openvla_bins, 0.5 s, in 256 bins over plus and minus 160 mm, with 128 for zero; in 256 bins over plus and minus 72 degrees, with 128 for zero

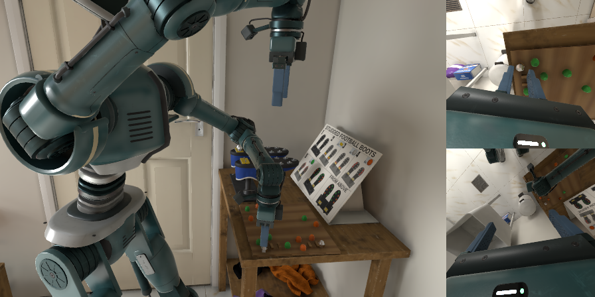R 126 -116 653, -2 95 32, 28 -30 91, 110. L 123 269 883, -3 95 31, 21 -30 93, 28. Base. Camera 583, 2 -95 -32

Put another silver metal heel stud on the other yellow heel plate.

128 128 128 128 128 128 255 128 148 133 128 124 127 65 128 128 128
